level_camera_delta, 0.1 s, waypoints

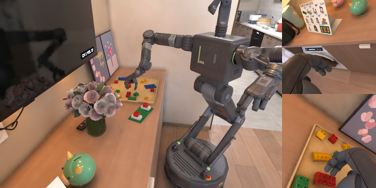R -76 597 1212, -1 100 -1, -93 0 36, 45, tips 15 17 124, 23 77 125, 6 76 125, -10 40 66, -21 39 60. L 392 363 547, 0 100 0, 84 0 54, 77, tips 15 0 124, 24 -93 126, 6 -93 125, -10 -40 66, -21 -39 60. Base. Camera 692, 0 47 88, 100 0 0

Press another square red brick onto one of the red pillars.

R488498579499503500501t500500500i501500500m500500500r500500501l500500500 L500500500500501500501t499501500i500499500m500500500r500500499l500500500 B500500501
